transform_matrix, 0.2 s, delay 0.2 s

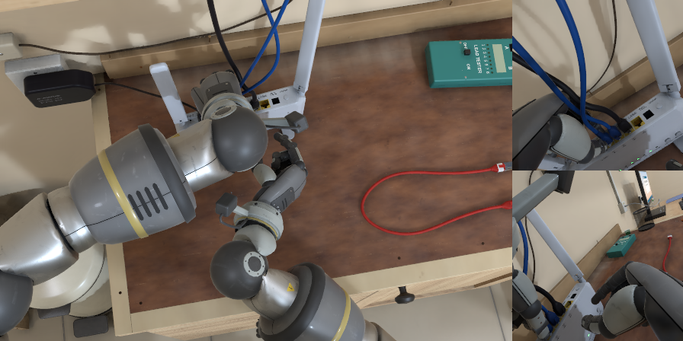R 653 -182 89, 91 14 -39, 15 -99 0, 8, tips 13 24 105, 13 54 106, 6 36 62, -8 34 55, -18 33 50. L 710 -139 98, 6 -7 -100, -99 -17 -5, 0, tips 8 -33 104, 14 -46 105, 5 -38 53, -8 -36 47, -18 -35 42. Camera 366 -114 916, 29 -5 -96, -17 -99 0
right matrix: 0.383 0.147 0.912 0.653 0.053 -0.989 0.138 -0.182 0.922 -0.005 -0.386 0.089; gripper: 0.008; thumb: 0.013 0.024 0.105; index: 0.013 0.054 0.106; middle: 0.006 0.036 0.062; ring: -0.008 0.034 0.055; little: -0.018 0.033 0.050
left matrix: 0.161 -0.985 0.060 0.710 -0.984 -0.165 -0.072 -0.139 0.081 -0.048 -0.996 0.098; gripper: 0.000; thumb: 0.008 -0.033 0.104; index: 0.014 -0.046 0.105; middle: 0.005 -0.038 0.053; ring: -0.008 -0.036 0.047; little: -0.018 -0.035 0.042

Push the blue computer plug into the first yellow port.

right matrix: 0.383 0.147 0.912 0.653 0.052 -0.989 0.138 -0.182 0.922 -0.005 -0.387 0.088; thumb: 0.013 0.025 0.105; index: 0.013 0.054 0.105; middle: 0.006 0.036 0.061
left matrix: 0.161 -0.985 0.055 0.710 -0.984 -0.165 -0.069 -0.139 0.078 -0.043 -0.996 0.087; thumb: 0.015 -0.057 0.092; index: 0.019 -0.020 0.091; little: -0.018 -0.035 0.043
